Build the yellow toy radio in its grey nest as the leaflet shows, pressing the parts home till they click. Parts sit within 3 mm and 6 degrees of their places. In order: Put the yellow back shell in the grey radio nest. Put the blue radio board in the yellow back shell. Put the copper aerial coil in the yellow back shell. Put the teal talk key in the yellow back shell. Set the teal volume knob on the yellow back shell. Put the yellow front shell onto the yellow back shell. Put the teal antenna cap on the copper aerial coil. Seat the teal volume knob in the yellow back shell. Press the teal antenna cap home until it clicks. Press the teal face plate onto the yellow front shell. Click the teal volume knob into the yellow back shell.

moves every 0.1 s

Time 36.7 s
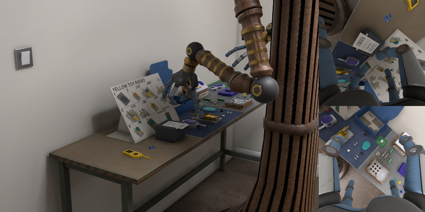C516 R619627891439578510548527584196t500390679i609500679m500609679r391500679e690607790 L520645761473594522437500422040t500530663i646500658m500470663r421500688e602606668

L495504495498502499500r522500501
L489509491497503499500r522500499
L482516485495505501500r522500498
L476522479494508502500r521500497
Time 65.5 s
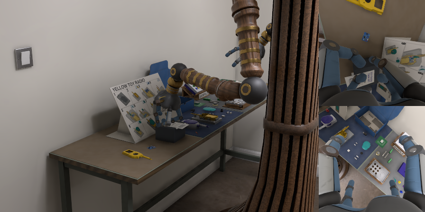C516 R619627891439578510548527584196t500390679i609500679m500609679r391500679e690607791 L496669746465593511409470470015t500500678i534500632m500466632r465500632e590605662

L479522467489492513500
L487523477486492516500
L495521489490494512500
L499518498495497506500
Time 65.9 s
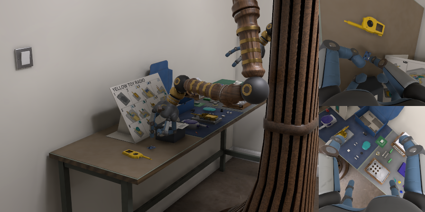C516 R619627891439578510548527584196t500390679i609500679m500609679r391500679e690607791 L490679737450586494419450468015t500500678i534500632m500466632r465500632e592605662

L501510501
L501503501
hold
hold
hold
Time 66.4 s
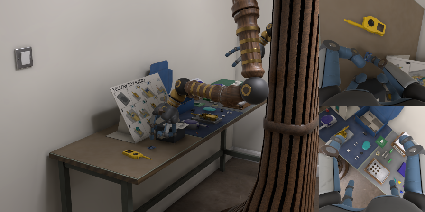C516 R619627891439578510548527584196t500390679i609500679m500609679r391500679e690607791 L490680737449585493420449468015t500500678i534500632m500466632r465500632e592606663

hold
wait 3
L500506500
L500513500
L500517500
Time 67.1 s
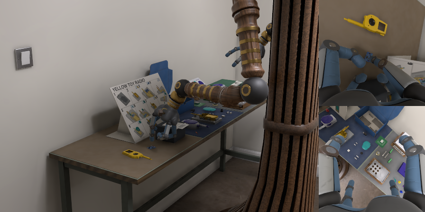C516 R619627891439578510548527584196t500390679i609500679m500609679r391500679e690607791 L490683737449586493420449468015t500500678i534500632m500466632r465500632e591606663

L500517500
L500514499
L500511499
L502507498
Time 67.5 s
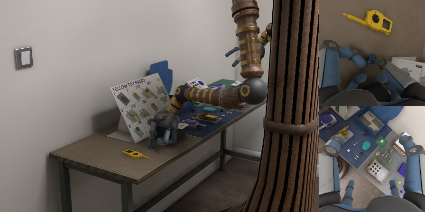C516 R619627891439578510548527584196t500390679i609500679m500609679r391500679e690607791 L490690737449585492420449468015t500500678i534500632m500466632r465500632e591606665

L504504497t500499500
L506504495
L507504492
L507504492
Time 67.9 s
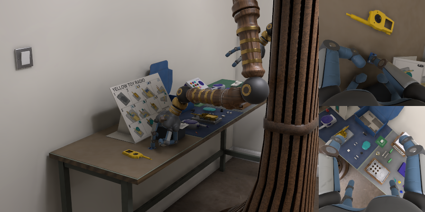C516 R619627891439578510548527584196t500390679i609500679m500609679r391500679e690607790 L492690736448585493420449468017t500502680i534500632m500466632r465500632e592605663

L507504493t500496498
L505504495
Lt500495498
Lt500495497
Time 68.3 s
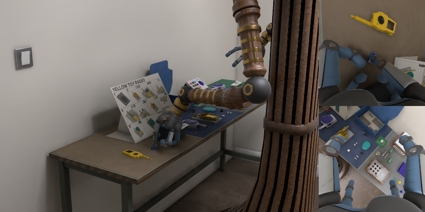C516 R619627891439578510548527584196t500390679i609500679m500609679r391500679e690607790 L494690734448585493420448468017t500502680i534500632m500466632r465500632e593604661

hold
L501504497t500495497
L504503495t500494497
L508502492
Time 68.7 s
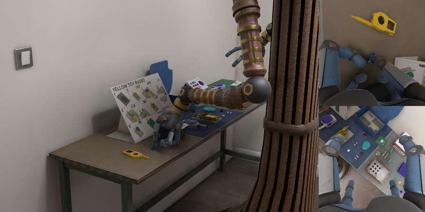C516 R619627891439578510548527584196t500390679i609500679m500609679r391500679e690607790 L494690734448585493420449468016t500501680i534500632m500466632r465500632e593604660

L511502489t500494497
L513502488
L515502487
L515502488t500497498
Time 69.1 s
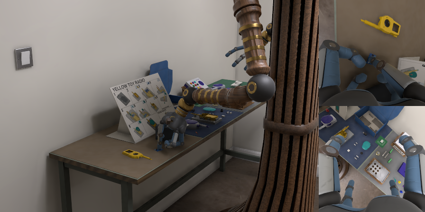C516 R619627891439578510548527584196t500390679i609500679m500609679r391500679e690607790 L499690730448585493420449468013t500499678i534500632m500466632r465500632e596601655

L514502487
L514501488
L509493492t500499499
L503483497502499497500
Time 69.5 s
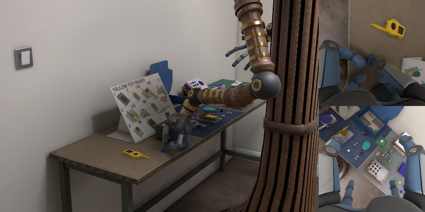C516 R619627891439578510548527584196t500390679i609500679m500609679r391500679e690607791 L504689725448585493420449468011t500497677i534500632m500466632r465500632e599597651

L497478499506494491500t500502501
L494477500509490485500t500503502
L493477502511489482500
L493479502512488481500
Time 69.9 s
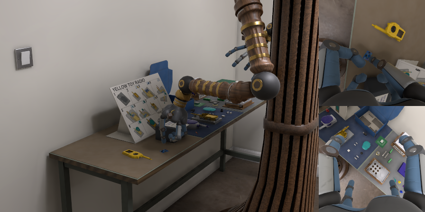C516 R619627891439578510548527584196t500390679i609500679m500609679r391500679e690607790 L503679725466594499417469453014t500500679i534500632m500466632r465500632e598599652

L494483502510490484500
L496487501508493488500
L498493500504496493500
L499498499501498498500
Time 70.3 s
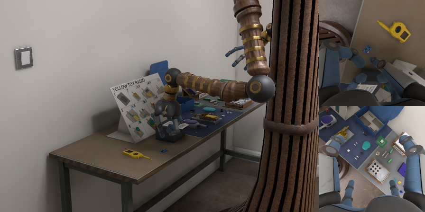C516 R619627891439578510548527584196t500390679i609500679m500609679r391500679e690607791 L502674726484598507420491441014t500500679i534500632m500466632r465500632e596603659

hold
hold
Lt500501500i501500501r500500501
Lt500516506i508500516m500496513r493500516
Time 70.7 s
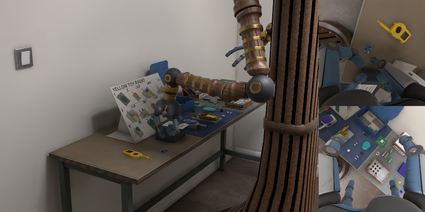C516 R619627891439578510548527584196t500390679i609500679m500609679r391500679e690607791 L502674726484598507420491441016t500501679i534500633m500466633r465500633e596603659

Lt500552513i540500540m500476537r460500540
Lt500579508i583500536m500445545r420500539
Lt500585494i595500509m500432529r408500512
Lt500555489i569500487r434500488
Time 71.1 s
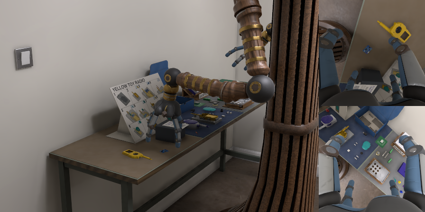C516 R619627891439578510548527584196t500390679i609500679m500609679r391500679e690607791 L502674726484598507420491441168t500592686i626500671m500404681r377500673e596603659

Lt500530490i533500483m500476499r471500486
Li512500491r487500491
Lr492500494
Lt500502498i504500496m500498499r494500495
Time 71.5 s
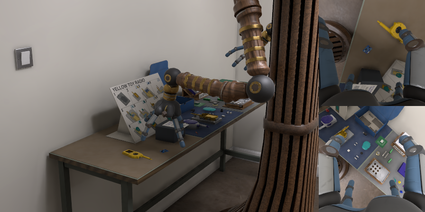C516 R619627891439578510548527584196t500390679i609500679m500609679r391500679e690607791 L502674726484598507420491441196t500610679i645500659m500390679r356500660e596603659

Lt500488504m500508503
hold
Lt500488504m500508503
Lt500488503m500508502
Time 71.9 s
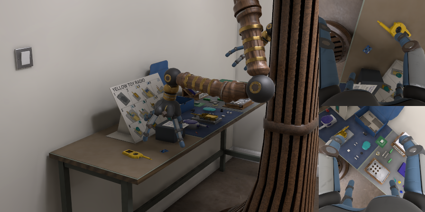C516 R619627891439578510548527584196t500390679i609500679m500609679r391500679e690607791 L502674726484598507420491441179t500596683i643500660m500398682r354500657e596603659

Lt500488503m500508502
Lt500488503m500508502
Lt500488502m500508502
Lt500488502m500508502
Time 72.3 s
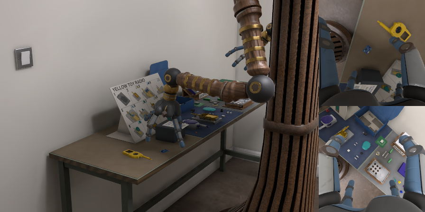C516 R619627891439578510548527584196t500390679i609500679m500609679r391500679e690607791 L502674726484598507420491441153t500580687i643500660m500408684r354500657e596603659

Lt500488501m500508501
Lt500488500m500508501
Lt500488500m500509501
Lt500488500m500509501
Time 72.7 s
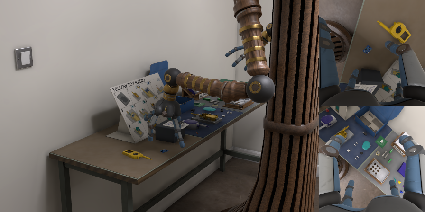C516 R619627891439578510548527584196t500390679i609500679m500609679r391500679e690607791 L502674726484598507420491441127t500565688i643500660m500418686r354500657e596603659

L501501500500500499500t500506497i503500497m500481494
L501505501498500495500t500522491m500482493
L501509501496500491500t500516492m500490494
L501510502495500490500t500501495m500503497
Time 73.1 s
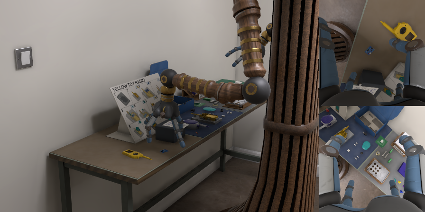C516 R619627891439578510548527584196t500390679i609500679m500609679r391500679e690607790 L503677726493600503419496441154t500579680i642500661m500406680r354500657e593605662

L501510501496500491500t500489499m500508499
L501506501498500494500m500510500
Lt500497500m500511500
Lt500502500m500511500
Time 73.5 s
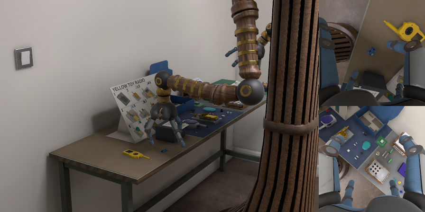C516 R619627891439578510548527584196t500390679i609500679m500609679r391500679e690607791 L503679727500600501419500441132t500570679i642500661m500418679r354500657e589608668

L501499499t500501500m500511500
Lt500497500m500511500
Lt500491500m500512500
Lt500489500m500512500
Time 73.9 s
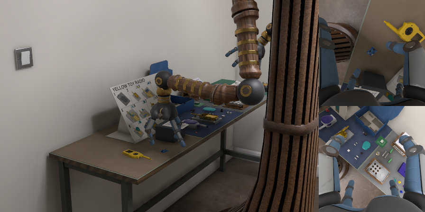C516 R619627891439578510548527584196t500390679i609500679m500609679r391500679e690607791 L503679727500600500419500441114t500565679i642500661m500432679r354500657e589608667

L500501500t500488500m500512500
L501506500t500487500m500512500
L501512500t500487500m500512500
L501520499499500500500t500487494m500513500
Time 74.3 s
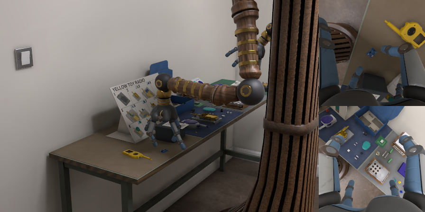C516 R619627891439578510548527584196t500390679i609500679m500609679r391500679e690607791 L503683727500600500419500441083t500548679i642500661m500446679r354500657e589608668

L500526500t500487489m500513496
L500526500t500489487m500513490
L501522499t500492491m500511488
L501515499t500497495m500507491
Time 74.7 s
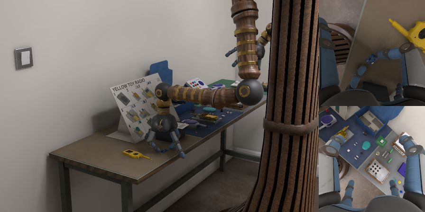C516 R619627891439578510548527584196t500390679i609500679m500609679r391500679e690607791 L503693727500600499419500441054t500535666i642500661m500461670r354500657e588609669

L501510500m500504493
L500506499500500500500m500504497
L500504499
Lt500499500m500502499
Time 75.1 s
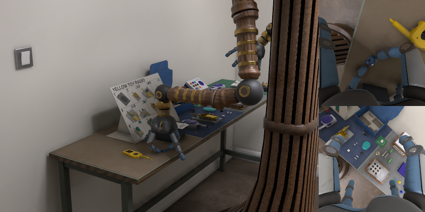C516 R619627891439578510548527584196t500390679i609500679m500609679r391500679e690607790 L503695727500600500419500441049t500534663i642500661m500466663r354500657e588609669

Lt500495501i502500498m500511494r503500503
Lt500487495i499500501m500522487r507500506
L501500500t500487494i495500504m500521487r508500506
L501499500t500493494i493500506m500511494r508500506
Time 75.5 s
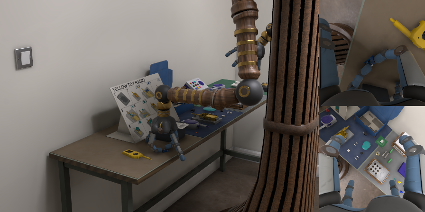C516 R619627891439578510548527584196t500390679i609500679m500609679r391500679e690607790 L503695727500600500419500441015t500521657i638500664m500487651r360500662e588609669

Lt500495498i492500506m500505502r508500506
Lt500498501i493500505m500501505r508500506
Lr508500506
Lt500498501i499500501m500502501r508500506
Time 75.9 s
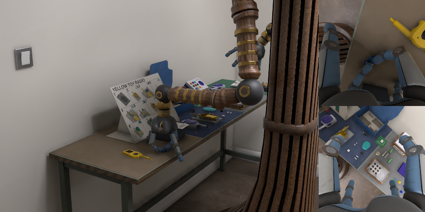C516 R619627891439578510548527584196t500390679i609500679m500609679r391500679e690607791 L503695727500600500419500441011t500519657i628500672m500489655r363500665e588609669

Lt500497500m500503500r508500505
Lt500497500r508500505
Lt500498500m500503500r508500505
Lt500498500r508500505
Lm500502500
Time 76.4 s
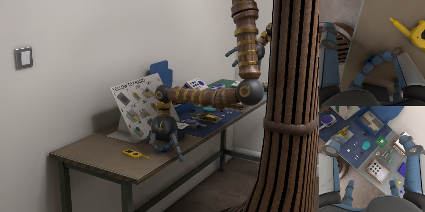C516 R619627891439578510548527584196t500390679i609500679m500609679r391500679e690607791 L503695727499600501419500441003t500515657i629500671m500493655r366500667e588608669

L500500500500500500500t500498500m500502500r508500505
Lt500498501i499500500m500502500r508500505
L501500499m500502500r508500505
Lt500498500i498500501m500502500r508500505
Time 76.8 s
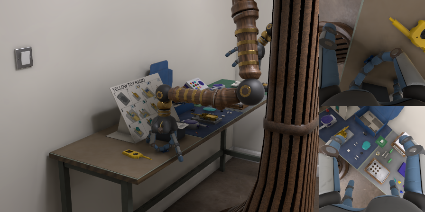C516 R619627891439578510548527584196t500390679i609500679m500609679r391500679e690607791 L503694727499600502419500441000t500513658i628500671m500494656r369500669e589608668

Lt500497499i495500503m500503499r508500505
Li494500503r508500505
Lt500498500i494500503m500502500r508500505
Lt500502503i492500504m500497504r508500505
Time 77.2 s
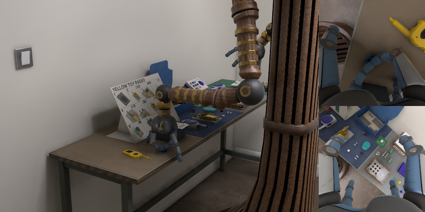C516 R619627891439578510548527584196t500390679i609500679m500609679r391500679e690607791 L503694727498600502419500441000t500512659i621500675m500495657r370500670e589608668

Lt500503503i496500502m500495505r508500505
Lt500502502i502500498m500497504r506500504
Lt500499500i509500495m500501499r503500501
Lt500496498i507500496m500506496r502500501
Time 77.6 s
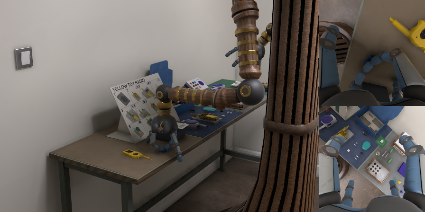C516 R619627891439578510548527584196t500390679i609500679m500609679r391500679e690607790 L503694727498600502419500441000t500512660i624500673m500493659r370500670e589608668

L501499499t500500499i507500496m500501497r500501500
L501494499t500510502i512500492m500488502r493500495
L500492500t500519504i516500489m500477504r491500494
L500491500t500518503i515500489m500477505r486500489
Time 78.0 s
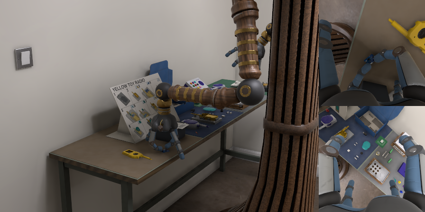C516 R619627891439578510548527584196t500390679i609500679m500609679r391500679e690607791 L503692727499600501419500441027t500525663i638500664m500479661r362500664e589608668

L500493500i511500492r490500492
hold
hold
L501500500r499500499
hold
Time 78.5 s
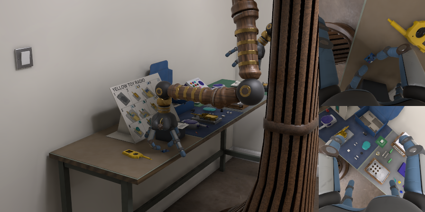C516 R619627891439578510548527584196t500390679i609500679m500609679r391500679e690607791 L503691727499600501419500441044t500532663i645500659m500469663r354500658e589608668

hold
hold
L502506500499501499500
L504512500
L503511500499501499500
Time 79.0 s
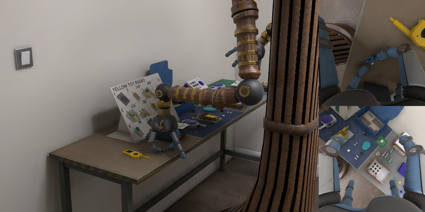C516 R619627891439578510548527584196t500390679i609500679m500609679r391500679e690607791 L504694727500600500418500442044t500532663i645500659m500469663r354500658e588608669

L502508499
hold
hold
Li501500499m500502499r501500501
Lt500498499i498500502m500505498r506500505
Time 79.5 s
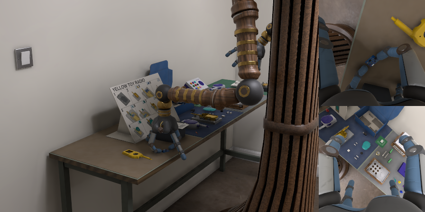C516 R619627891439578510548527584196t500390679i609500679m500609679r391500679e690607790 L504695727501600499418500443044t500532662i645500659m500469662r354500658e588609669

Lt500497498i493500506m500507496r508500506
L501502500i490500508m500506497r508500506
Lt500497499i490500507r508500506
Lt500498500i492500505m500502500r508500506
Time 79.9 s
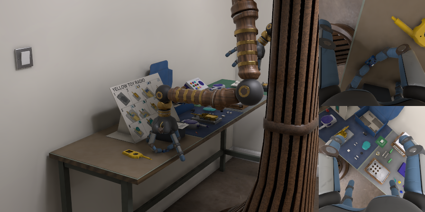C516 R619627891439578510548527584196t500390679i609500679m500609679r391500679e690607790 L504695727500600500418500442034t500529660i634500667m500476659r359500662e588609669

Lt500498500i493500505
Li492500505m500501500r508500506
Lt500498500i492500505m500502500
Li497500502
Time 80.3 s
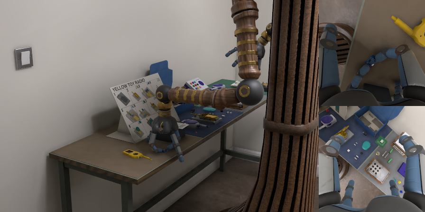C516 R619627891439578510548527584196t500390679i609500679m500609679r391500679e690607791 L504695727500600500418500442030t500527660i625500673m500477659r361500663e588608669

Li497500502r508500506
Li498500501m500502500
Lt500498500i500501500
Li500501500
Lm500502500r508499506
Lm500503500
L501500498t500497499
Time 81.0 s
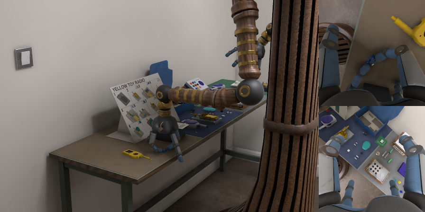C516 R619627891439578510548527584196t500390679i609500679m500609679r391500679e690607791 L504695727500600501418500442029t500526662i623500674m500478660r362500665e588608668

L501497498
L500493498i502500498r508500506
L500489499i503500498m500503499r508500505
L501489500t500498500i502500499m500503499
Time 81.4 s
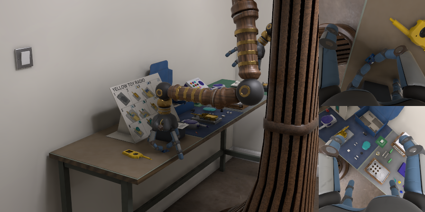C516 R619627891439578510548527584196t500390679i609500679m500609679r391500679e690607791 L504691727501600500418500442024t500524661i625500673m500480660r371500671e588608668

Lt500498500i497500501r504500502
Lt500501502i516500488m500498503r486500490
L500499499t500497502i521500484m500501503r481500486
hold
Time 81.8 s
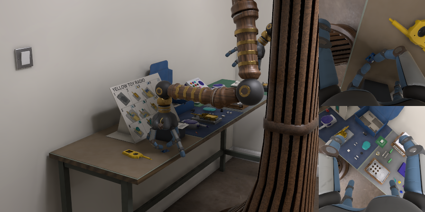C516 R619627891439578510548527584196t500390679i609500679m500609679r391500679e690607791 L504690727501600499418500442021t500521663i640500662m500481662r358500661e588608668

Lt500496501m500504501
Lt500495500m500505500
Lt500495500m500505500
Lt500495500m500505500
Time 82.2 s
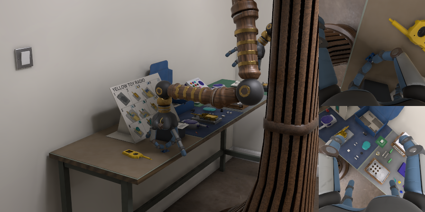C516 R619627891439578510548527584196t500390679i609500679m500609679r391500679e690607791 L504690727501600499418500443010t500515663i645500658m500486663r354500658e588608668

Lt500495500m500505500
Lt500495500m500505500
Lt500501500m500498500
L500500501t500508500m500490500
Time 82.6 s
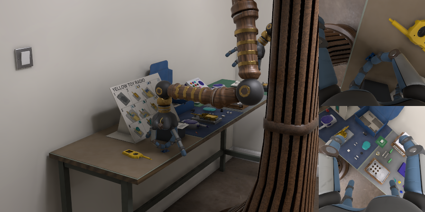C516 R619627891439578510548527584196t500390679i609500679m500609679r391500679e690607791 L504690727501600499418500442004t500513663i645500658m500489663r354500658e588608668

L499501502t500514500m500485500
L499501502t500515500m500484500
L499501502
L499501502501500501500
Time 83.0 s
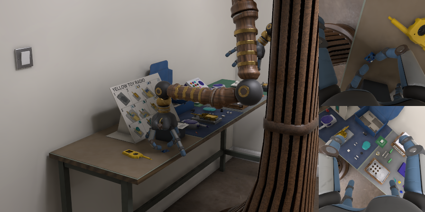C516 R619627891439578510548527584196t500390679i609500679m500609679r391500679e690607791 L503691728501600499418500443037t500529663i645500658m500472663r354500658e588609669

L498501502
L499500501
hold
hold
L501504500
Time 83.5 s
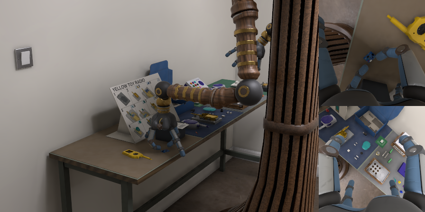C516 R619627891439578510548527584196t500390679i609500679m500609679r391500679e690607791 L503691728500600500418500443039t500529663i645500658m500471663r354500658e588609670

L501509500
L500509500
L500506500
hold
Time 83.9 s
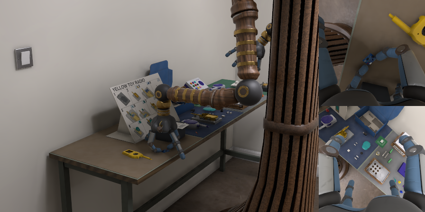C516 R619627891439578510548527584196t500390679i609500679m500609679r391500679e690607791 L503695729500600500418500442039t500529663i645500658m500471663r354500658e587609670

L501501500
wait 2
Lt500495500m500505500
hold
Lt500495500
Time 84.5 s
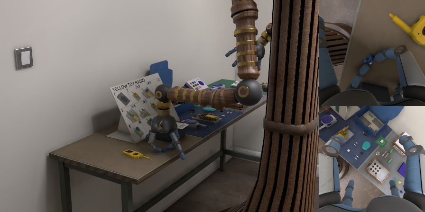C516 R619627891439578510548527584196t500390679i609500679m500609679r391500679e690607790 L503695729500600500418500443030t500525662i645500658m500475662r354500658e587609670

Lt500496500m500505500
Lt500501500m499500500
Lt500498498i499500502m500504497r501500501
Lt500496497i496500504m500507495r505500504
Lt500494496i492500506m500509494r508500507
